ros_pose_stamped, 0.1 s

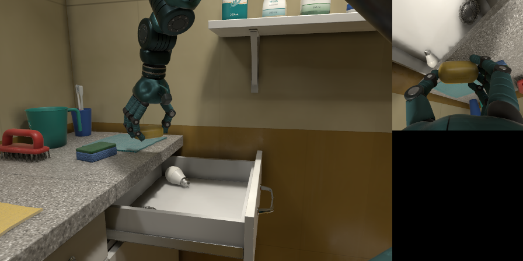R 704 67 901, 25 3 -97, 1 100 3, 77, tips 0 -47 145, 35 31 146, 12 48 146, -12 48 146, -35 32 146. Camera -31 348 1049, 85 -50 -20, -51 -86 -1
pose: {position: {x: 0.7044, y: 0.0666, z: 0.9010}, orientation: {x: 0.005, y: 0.992, z: 0.016, w: 0.128}}
gripper: {position: 0.0767}
thumb: {thumb_x: 0.0000, thumb_y: -0.0471, thumb_z: 0.1446}
index: {index_x: 0.0345, index_y: 0.0311, index_z: 0.1460}
middle: {middle_x: 0.0115, middle_y: 0.0477, middle_z: 0.1464}
ring: {ring_x: -0.0115, ring_y: 0.0479, ring_z: 0.1464}
little: {little_x: -0.0345, little_y: 0.0320, little_z: 0.1461}

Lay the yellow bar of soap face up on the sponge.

pose: {position: {x: 0.7280, y: 0.1053, z: 0.9099}, orientation: {x: -0.085, y: 0.988, z: 0.029, w: 0.129}}
gripper: {position: 0.0616}
thumb: {thumb_x: 0.0000, thumb_y: -0.0261, thumb_z: 0.1422}
index: {index_x: 0.0345, index_y: 0.0307, index_z: 0.1461}
middle: {middle_x: 0.0115, middle_y: 0.0298, middle_z: 0.1454}
ring: {ring_x: -0.0115, ring_y: 0.0300, ring_z: 0.1454}
little: {little_x: -0.0345, little_y: 0.0314, little_z: 0.1459}
